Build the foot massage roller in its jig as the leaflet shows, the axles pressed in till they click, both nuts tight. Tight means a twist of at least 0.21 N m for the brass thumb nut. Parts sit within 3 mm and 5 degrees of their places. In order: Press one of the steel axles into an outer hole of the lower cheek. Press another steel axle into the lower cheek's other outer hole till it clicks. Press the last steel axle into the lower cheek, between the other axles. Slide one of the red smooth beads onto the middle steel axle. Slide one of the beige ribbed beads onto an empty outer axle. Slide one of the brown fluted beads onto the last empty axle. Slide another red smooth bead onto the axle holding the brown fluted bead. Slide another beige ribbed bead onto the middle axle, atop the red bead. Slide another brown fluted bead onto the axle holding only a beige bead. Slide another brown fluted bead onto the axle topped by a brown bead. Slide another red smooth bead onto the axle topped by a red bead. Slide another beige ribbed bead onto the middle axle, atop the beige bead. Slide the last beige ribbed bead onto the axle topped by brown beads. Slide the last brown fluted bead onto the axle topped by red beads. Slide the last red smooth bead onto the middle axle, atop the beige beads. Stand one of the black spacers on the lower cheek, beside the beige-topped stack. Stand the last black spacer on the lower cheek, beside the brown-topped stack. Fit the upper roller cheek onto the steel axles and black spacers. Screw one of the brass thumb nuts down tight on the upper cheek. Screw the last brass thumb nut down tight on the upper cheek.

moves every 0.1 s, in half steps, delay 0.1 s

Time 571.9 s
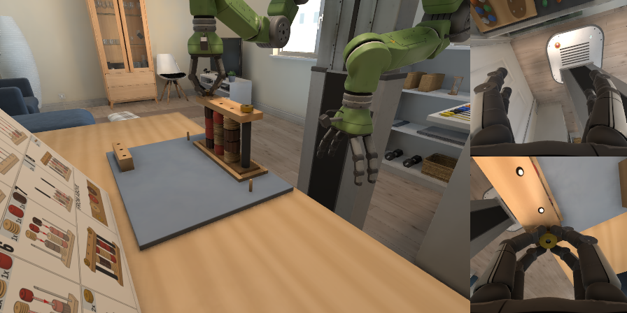C526 R479536428500600500402500481008t519488646i518512646m482511646r482488646e529497481 L568574389500600500470500595126t518574647i518426647m482426647r482574647e632493426

R500498500500396500500t500498500m500503500e506476506 Le500502500
R500498500500396500500m500501500
R502500500500398500500m500499500
R500500500500398500500t500501500
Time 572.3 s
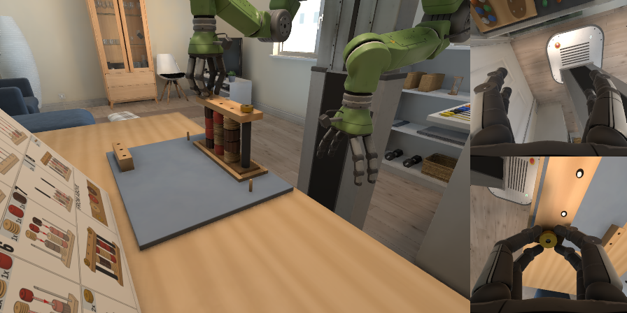C526 R479536428500600500445500417018t519483647i518517647m482517646r482483647e530493482 L568574389500600500470500595126t518574647i518426647m482426647r482574647e633493426

R500500500500398498500
R500500500500398498500
R500500500500396500500
R500500500500396500500e502496502
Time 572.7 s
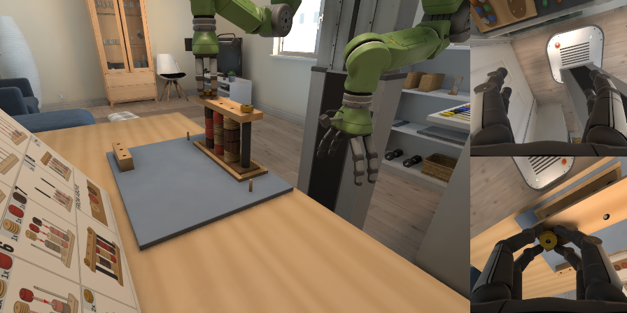C526 R480536428501600500520500402017t519484647i518517647m482516646r482483647e530489483 L568574389500600500470500595126t518574647i518426647m482426647r482574647e633493426

R500500500498398500500e500504500
R498500500498398500500
R500500502500398500500e500502500 Le500498500
R500500500500396500500e500506500
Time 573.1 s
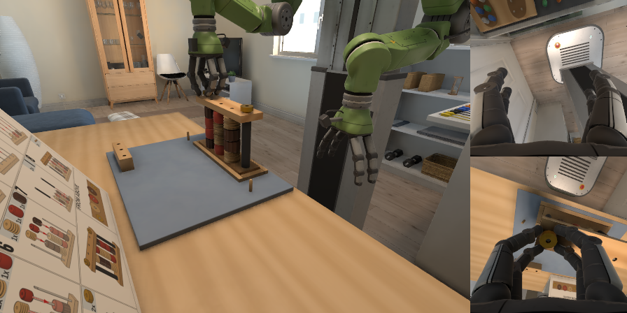C526 R479536428500600500584499445017t519484647i518517647m482516646r482483647e531488483 L568574389500600500470500595126t518574647i518426647m482426647r482574647e633493427

R500500500500396502500
R500500500500398500500e500500500
R500498500500398500500
R500498500500396500500e500502500 Le500500500
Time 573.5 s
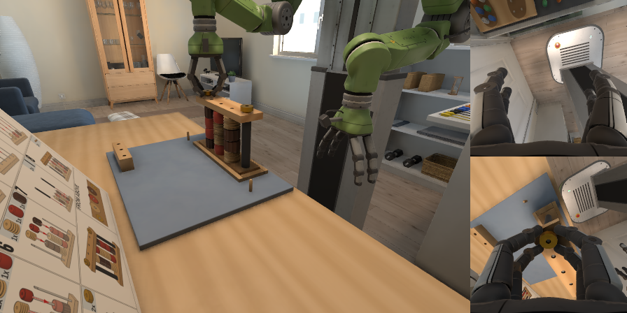C526 R479536428500600500595500530017t519484647i518517647m482516646r482483647e531488483 L568575389500600500470500595126t518574647i518426647m482426647r482574647e633494427

R500500500500396500500e500506500
R498500500500396500500
R500500500500398500500e500500500 Le500498500
R500500500500398500500e500506500
